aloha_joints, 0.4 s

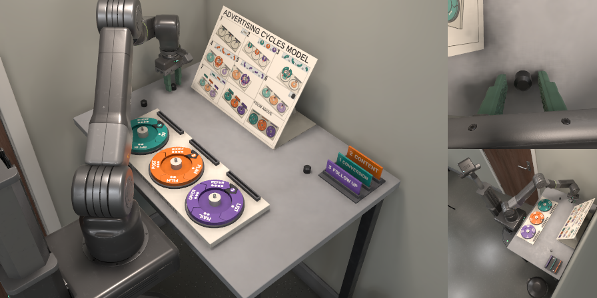R joints -48 63 52 0 65 126, 555 453 19, 0 0 -100, -98 -20 0, 39. Torso joints 468. Base. Camera -210 -767 1040, 46 57 -68, 77 -63 0
[-0.839, 1.096, 0.903, -0.003, 1.142, 2.206, 0.35, 0.468, 0.000, 0.000, 0.000]

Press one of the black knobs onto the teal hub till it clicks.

[-0.839, 1.087, 0.904, -0.003, 1.146, 2.205, 0.00, 0.468, 0.000, 0.000, 0.000]
